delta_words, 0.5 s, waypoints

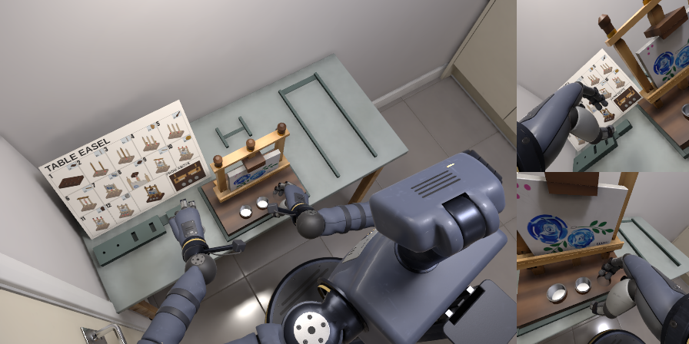R 71 1307 449, -42 91 6, 19 2 98, 53, tips 15 13 124, 24 81 125, 6 81 125, -10 40 66, -21 39 60. L -162 1197 365, -13 93 35, 32 37 -87, 38, tips 15 -20 124, 23 -73 126, 6 -73 125, -10 -41 66, -22 -40 59. Base. Camera 1405, 1 92 39, 100 -1 0

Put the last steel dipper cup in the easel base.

R right 93 down 3 away 130 tipnear 5 ccw 4 tipleft 1 open 1t500500500i500500500m500500500r500500500l500500500 L away 1 tipaway 0 open 1t500500500r500500499l500500500 B500500500
